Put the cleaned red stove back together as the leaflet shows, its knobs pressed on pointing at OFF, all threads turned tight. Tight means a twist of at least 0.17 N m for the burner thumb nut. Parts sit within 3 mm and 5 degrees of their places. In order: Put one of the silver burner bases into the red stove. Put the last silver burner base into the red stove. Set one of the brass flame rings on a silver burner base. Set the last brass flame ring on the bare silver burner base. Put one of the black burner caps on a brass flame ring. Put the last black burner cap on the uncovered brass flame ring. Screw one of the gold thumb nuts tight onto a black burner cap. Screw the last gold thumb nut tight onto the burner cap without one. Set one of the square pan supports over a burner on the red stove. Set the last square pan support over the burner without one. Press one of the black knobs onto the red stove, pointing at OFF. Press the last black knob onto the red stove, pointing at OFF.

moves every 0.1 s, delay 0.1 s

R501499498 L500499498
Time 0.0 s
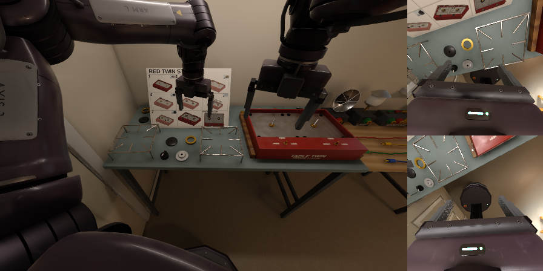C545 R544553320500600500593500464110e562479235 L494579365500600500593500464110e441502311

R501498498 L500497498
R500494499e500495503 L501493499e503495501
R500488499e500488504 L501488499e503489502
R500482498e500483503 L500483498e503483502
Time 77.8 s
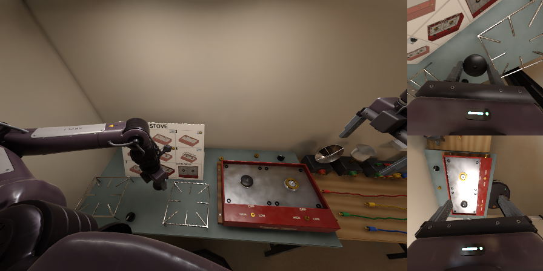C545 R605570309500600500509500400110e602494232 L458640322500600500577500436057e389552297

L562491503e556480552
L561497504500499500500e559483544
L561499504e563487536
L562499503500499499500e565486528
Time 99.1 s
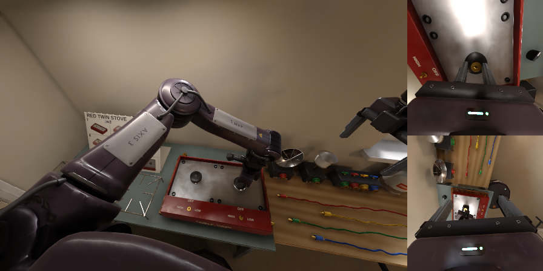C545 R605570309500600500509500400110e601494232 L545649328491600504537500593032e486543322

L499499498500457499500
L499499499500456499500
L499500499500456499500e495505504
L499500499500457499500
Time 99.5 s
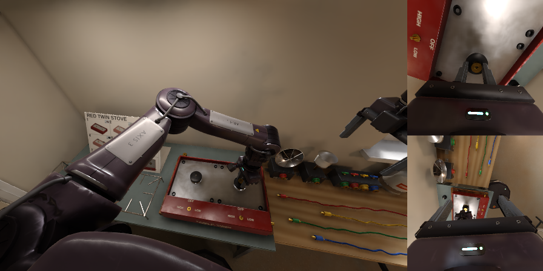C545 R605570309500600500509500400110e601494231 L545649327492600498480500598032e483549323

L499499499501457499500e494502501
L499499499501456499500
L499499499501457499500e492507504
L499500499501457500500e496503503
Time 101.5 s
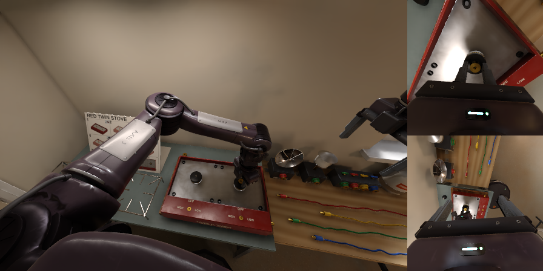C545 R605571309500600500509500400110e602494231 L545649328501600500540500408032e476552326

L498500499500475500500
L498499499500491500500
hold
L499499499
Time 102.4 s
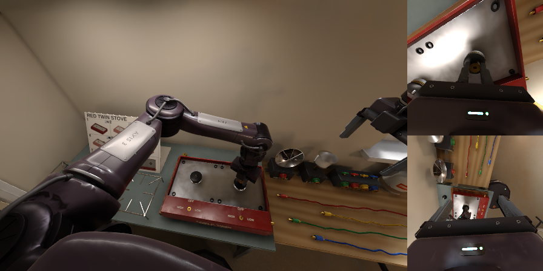C545 R605570309500600500509500400110e602494231 L545649328500600500574499433023e475554327

L499499500501556500500
L499499500501557500500e509483496
L499499500501557500500
L499499500500557500500
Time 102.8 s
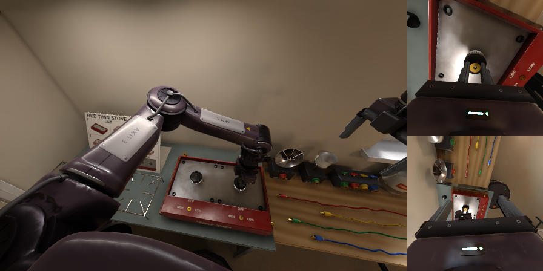C545 R605571309500600500509500400110e602494232 L545649328500600500508500400023e478548326

L499499500500558500500e508484495
L499499500501558499500
L499499500501557499500e509482493
L499499500500557500500
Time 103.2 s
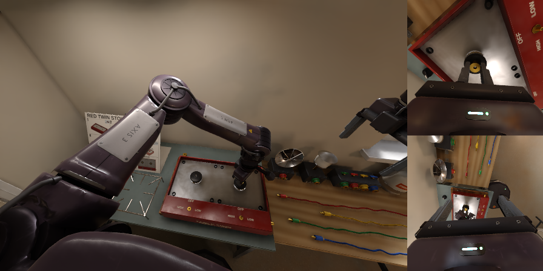C545 R605571309500600500509500400110e602494232 L545649328500600500428500430023e481541324

L499499500501557500500e506490495
L499499500501557499500e503497498
L499499500500558499500e502500499
L499499500500558499500e501502500
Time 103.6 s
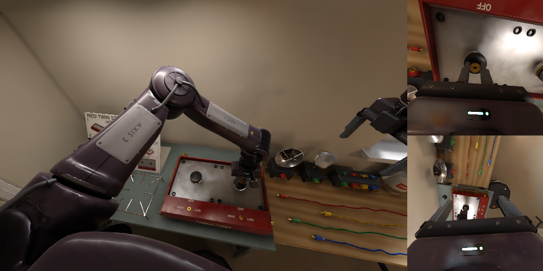C545 R605571309500600500509500400110e602494232 L545649328500600500402500521023e483536322

L499499500500557499500e501502500
L499499500500557499500e501502500
L499499500500557499500e501502500
L499499500500557499500e500503501
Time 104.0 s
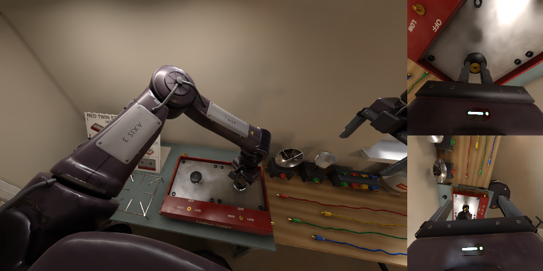C545 R605570309500600500509500400110e602494232 L545649328500600500444500583023e483536322

L499499500500558499500e500500500
L499499500500557499500e502500499
L499499500500557499500e501502500
L499500500500557500500e501503500
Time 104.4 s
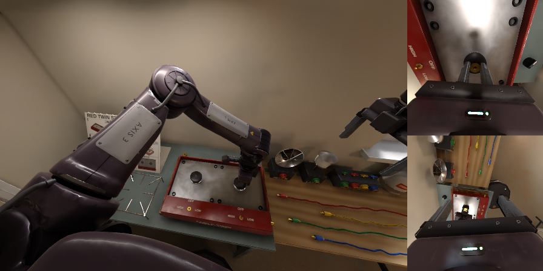C545 R605571309500600500509500400110e602494232 L545649328500600500528500596023e483535321

L499500500500557500500e501503500
L499500499500554500510e502500499
L499499499500533500509
L499499499500511500500
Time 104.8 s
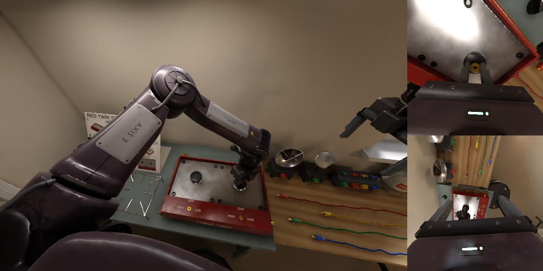C545 R605570309500600500509500400110e602494232 L545649328500600500591500542023e484535321

L499500499500502500500
L499500499500496500500
L498499499500475500500
L498499500500453499500
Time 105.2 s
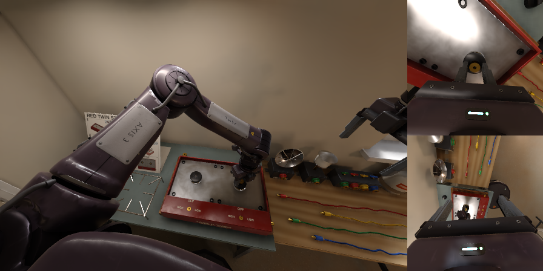C545 R605571309500600500509500400110e601494232 L545649328500600500592500540032e484535321

L498499500500443499500
L499499500500442500500
L499500499500442500500
L499500499500442500500
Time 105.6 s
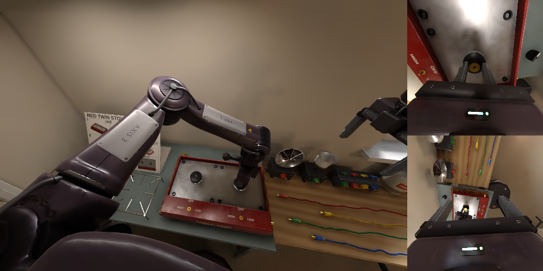C545 R605570309500600500509500400110e602494231 L545649328500600500531500595032e480542324

L499499499500442500500
L498499499500442500500
L498499499500442500500
L499499500500442500500e500508500
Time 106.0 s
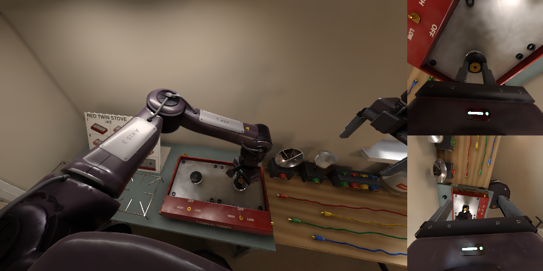C545 R605571309500600500509500400110e602494231 L545649328500600500445500584032e477550326

L499499499500442500500e501502499
L499499499500442500500e502501500
L499500499500441500500e502501499
L499499499500441500500e503500500
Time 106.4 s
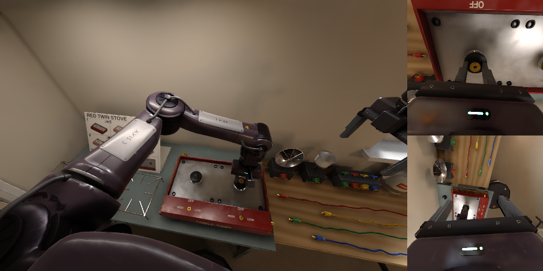C545 R605570309500600500509500400110e601494231 L545649328500600500401500510032e476552326

L499499499500442500500e503498499
L498500499500442500500e502502500
Re500500504 L499498500500442500500e501501500
L498499499500442500500e502501500
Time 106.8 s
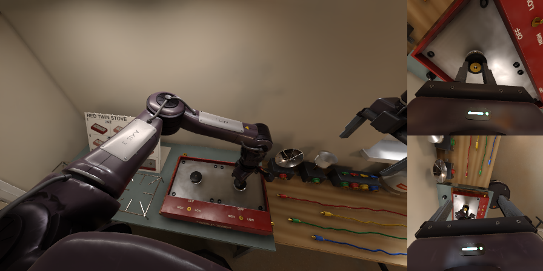C545 R605571309500600500509500400110e602494231 L545649328500600500430500429032e476552326

L499499499500442500500e501502499
L499499499500442500500e501502499
L498500499500442500500e501500499
L498500499500442500500e502502500
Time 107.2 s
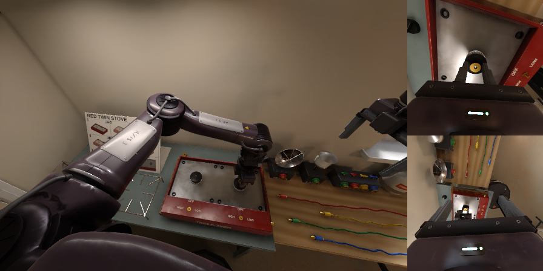C545 R605571309500600500509500400110e602494231 L545650328500600500500500400032e476553326

L499499499500442500500e502501499
L499499499500445499481e502502501
L499499500500466499500
hold
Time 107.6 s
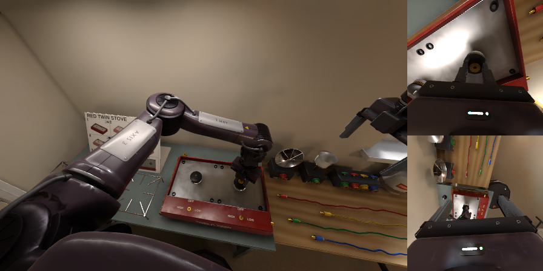C545 R605571309500600500509500400110e602494231 L545649328500600500580500440032e476553326

L499499499500498500500
hold
hold
L499499499500505500500
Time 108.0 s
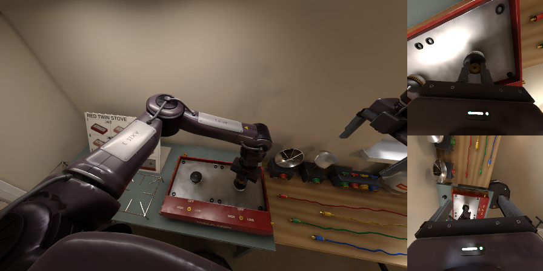C545 R605571309500600500509500400110e602494231 L545649328500600500583500444023e476554326

L499499499500525500500
L499499499500547500500
L499499499500556500500e506484498
L498499499500558500500
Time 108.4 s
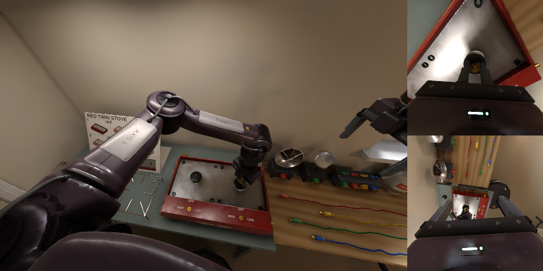C545 R605571308500600500509500400110e602494231 L545650328500600500556500417023e477551326

L498499500500558500500
L498499500500558500500e509483495
L498499500500559500500
L498499500501558500500
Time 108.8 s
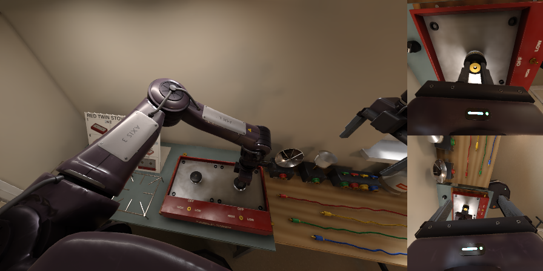C545 R605570309500600500509500400110e602494232 L545649328500600500471500404023e479543325

L498499500501558500500e510483492
L499499500500558500500
L499499500500558499500e507489494
L499499501501559499500e503497498
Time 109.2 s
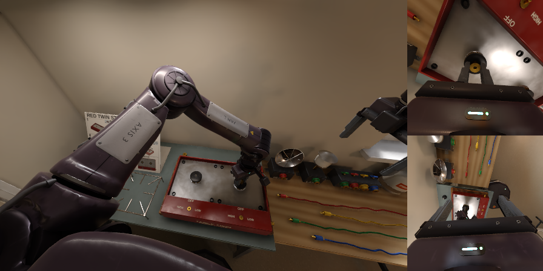C545 R605570309500600500509500400110e602494232 L545649328500600499404500472023e483536322

L499499501501558499500e500503501
L499499501500558499500e501501500
L499499501500558499500e502499499
L499499500501558499500e501502500
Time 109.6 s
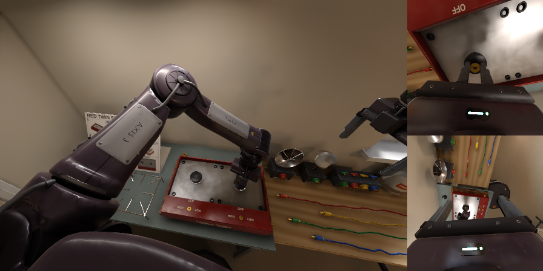C545 R605571309500600500509500400110e602494232 L545650328499600499418500558023e484535321

L499499500500558499500e500501500
L500499500500558499500e501502500
L500499500500559499500e500503501
L500499500500559499500e499503501
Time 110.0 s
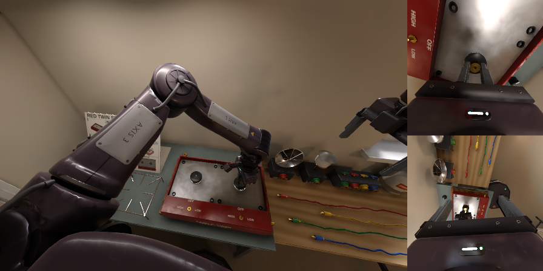C545 R605571309500600500509500400110e602494232 L545650328499600500493500600023e484534321

L500499500500558499500e501499499
L500499500500558499500e502500499
L500499499500559499500e501502500
L499499499500555500510
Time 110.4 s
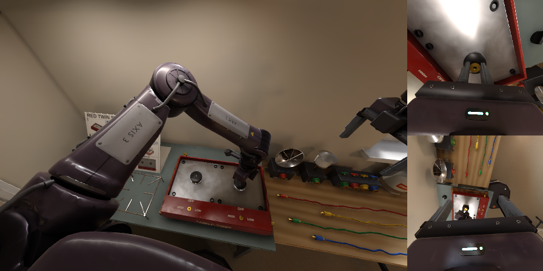C545 R605570309500600500509500400110e602494232 L545649328500600500573500568023e484534321

L499499499500533500508
L499499499500511500500
hold
hold
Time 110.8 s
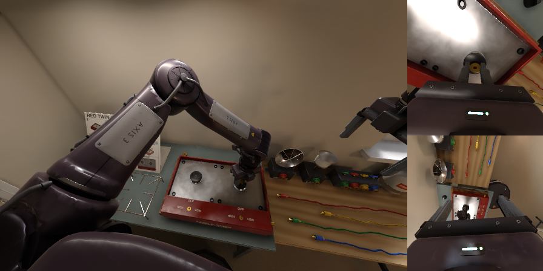C545 R605570309500600500509500400110e602494232 L545649328500600500594500533030e485532319

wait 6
L498500499
hold
hold
hold
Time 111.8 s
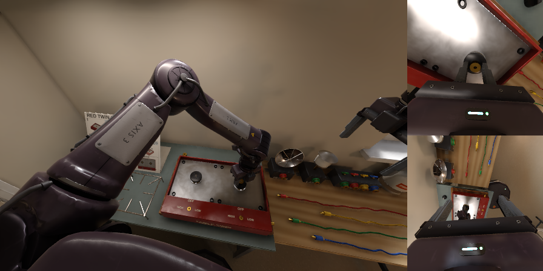C545 R605570309500600500509500400110e602494232 L545649328500600500594500533031e485532319

L499499500500477499500e492516509
L499499500500453499500
L497500500500444500500
L498499500500444500500
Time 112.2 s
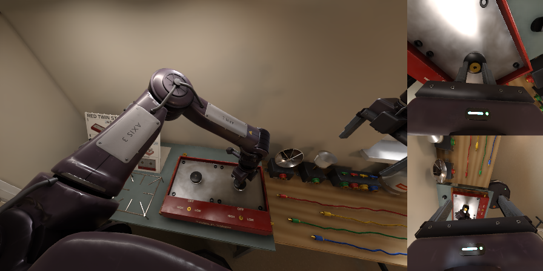C545 R605571309500600500509500400110e602494232 L545650328500600500570500572031e482537322

L499499499500444500500
L499499499500444500500
L499499499500444500500
L499499499500444500500e497515502
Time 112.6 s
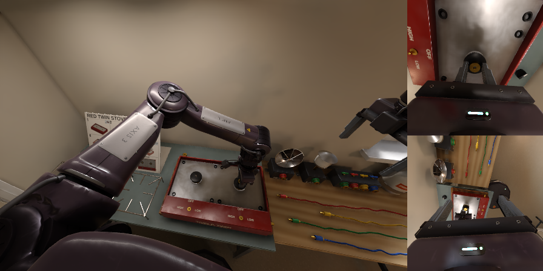C545 R605571309500600500509500400110e602494231 L545650328500600500502500600031e478545325

L499499499500445500500
L499499499500444500500
L499500499500444500500e499510500
L499500499500444500500e502501499
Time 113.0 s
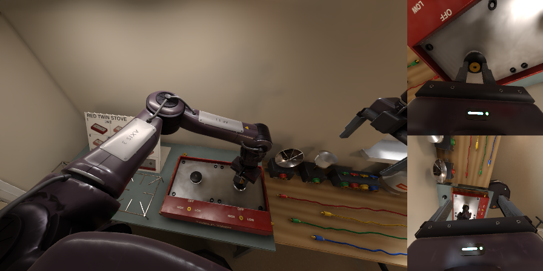C545 R605571309500600500509500400110e602494231 L545649328500600500426500567031e476552326

L499499499500444500500e501502499
Re501499505 L499498499500444500500e501500500
L498499500500444500500e502500500
L498500499500445500500e502501500
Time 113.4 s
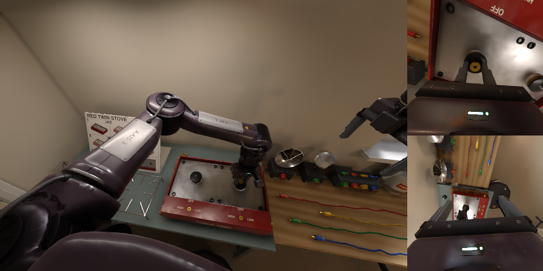C545 R605571309500600500509500400110e602494232 L545649328500600500403500477031e476552326

L498499499500444500500e502499500
L499499499500444500500e502500499
L499499499500444500500e502501499
L499499500500444500500e501502499
